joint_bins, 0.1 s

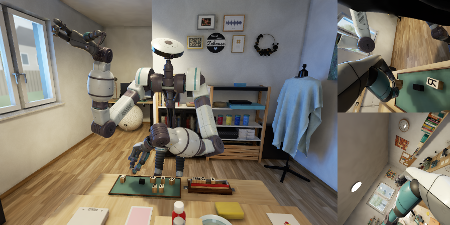R joints 65 16 -1 127 13 -75 101, 705 -223 710, 75 64 16, 63 -77 12, 119, tips 21 -14 152, 30 130 154, 6 130 155. L joints 48 17 -34 99 77 -91 -93, 612 -62 76, 30 -36 -88, 71 70 -4, 10, tips 21 -36 153, 23 -78 155, 9 -54 83. Torso joints 538. Base. Camera 1339 273 546, -95 -20 -22, -21 98 1

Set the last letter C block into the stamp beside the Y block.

128 128 128 128 128 128 128 255 128 128 128 128 128 128 128 128 128 121 134 134 140 120 135 144 0 128 128 128 128 128 128 128 128 128 128 128 128 128
